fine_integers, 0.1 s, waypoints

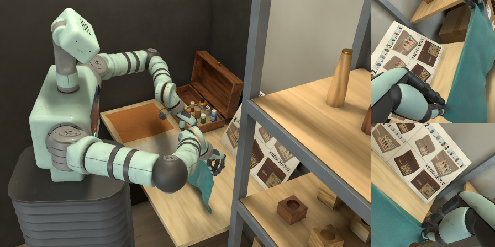R 485 -65 221, 0 0 -100, 93 36 0, 0, tips 12 32 105, 18 40 105, 3 37 105. L 400 138 222, -10 2 -99, -99 13 10, 0, tips 12 -32 105, 18 -41 105, 3 -39 105. Base. Camera 313 -1149 1218, 5 81 -59, 100 -6 0
48539,-6538,22092,-17691,-25913,-16,0,1175,3249,10492,1784,4040,10495,288,3733,10524,40042,13835,22208,20339,-23094,-1285,0,1162,-3203,10471,1849,-4085,10512,268,-3927,10521,0,0,0

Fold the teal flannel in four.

45422,-8350,20092,-17703,-25913,-3,0,1664,6143,9065,1533,2161,9534,431,2974,9994,36986,13021,20208,20232,-22965,-1756,34,1610,-5991,9112,1543,-2255,9534,439,-3115,10041,-1,1,2
